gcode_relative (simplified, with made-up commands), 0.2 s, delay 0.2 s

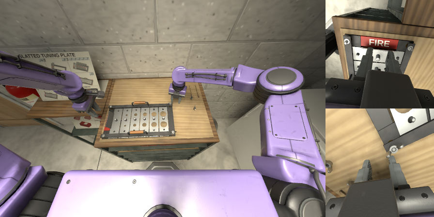R 538 -86 62, 0 0 -100, 26 97 0, 36. L 410 354 130, -1 0 -100, 100 -4 -1, 28. Base. Head 0 58. Camera 120 0 630, 53 0 -85, 0 -100 0

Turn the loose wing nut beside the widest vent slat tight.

T1 G91 G1 X-14.0 Y13.0 Z-0.5 A0.2 B0.2 C4.5 S36.0
